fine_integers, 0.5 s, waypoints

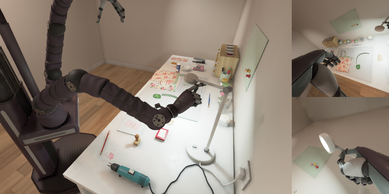R 790 -535 1046, 94 7 -33, 33 2 94, 0, tips 35 89 105, 30 117 140, 5 31 68, -9 30 61, -21 31 56. L 486 -56 1344, 0 0 -100, -100 0 0, 114, tips 15 24 137, 21 -109 141, 4 -109 141, -13 -110 136, -28 -111 118. Camera 339 -1012 1476, 29 77 -56, 94 -35 0
78986,-53544,104609,14083,15175,10825,0,3461,8867,10514,2973,11684,14009,544,3147,6757,-872,2966,6117,-2106,3084,5597,48617,-5583,134389,-22218,22205,34,11420,1506,2440,13741,2104,-10924,14063,400,-10933,14050,-1254,-11001,13594,-2806,-11109,11814

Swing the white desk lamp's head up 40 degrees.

78970,-52977,108693,14074,15159,10826,0,3430,8885,10504,2991,11783,13986,540,3148,6745,-862,2891,6134,-2099,3015,5668,48624,-5580,134365,-22222,22204,12,11420,1506,2440,13741,2104,-10924,14063,400,-10933,14050,-1254,-11001,13594,-2806,-11109,11814
